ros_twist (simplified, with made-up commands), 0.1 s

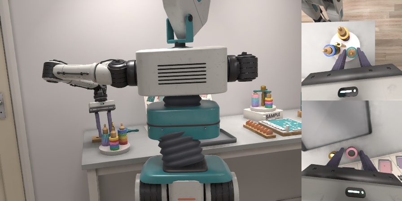R 535 -43 15, 0 0 -100, 12 99 0, 66. L 308 381 80, -31 -13 -94, -40 92 0, 43. Base. Camera -1095 26 509, 98 8 -19, 7 -100 -5

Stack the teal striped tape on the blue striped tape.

right_twist: {linear: {x: 0.000, y: 0.000, z: 0.000}, angular: {x: 0.00, y: 0.00, z: 0.00}}
right_gripper: {position: 0.030}
left_twist: {linear: {x: 0.000, y: 0.000, z: 0.000}, angular: {x: 0.00, y: 0.00, z: 0.00}}
left_gripper: {position: 0.057}
cmd_vel: {linear: {x: 0.000, y: 0.000}, angular: {z: 0.00}}
